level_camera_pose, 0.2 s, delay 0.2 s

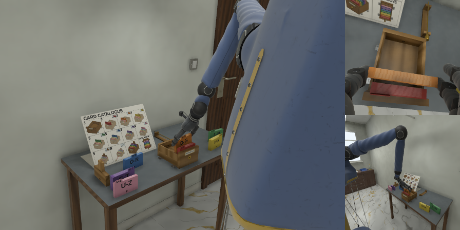R 85 631 1407, -27 84 48, 67 -20 72, 124, tips 0 -69 180, 15 84 178, -15 71 182. Base. Camera 788, 2 33 94, 100 -5 0
R521658602473584548567480572124t500500500i500500500m500500500 B500500500

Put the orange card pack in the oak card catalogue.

R521661602469585544568487573109t500515501m500479502
